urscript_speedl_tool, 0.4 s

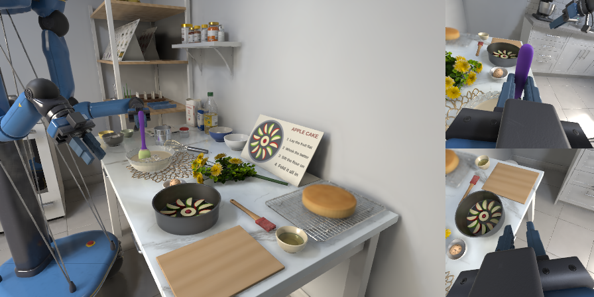R -337 250 642, 65 70 -31, -43 0 -90, 25. L -351 281 1105, 36 21 -91, -93 -1 -37, 20. Base. Camera 502, 0 34 94, 100 0 0

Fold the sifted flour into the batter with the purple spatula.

speedl(in_tool([0.000, 0.000, 0.000, 0.00, 0.00, 0.00]), a=5) # right
rq_move(186) # right
speedl(in_tool([0.066, -0.084, 0.040, 0.01, 0.23, 0.00]), a=5) # left
rq_move(255) # left
set_base([0.000, 0.000, 0.000])
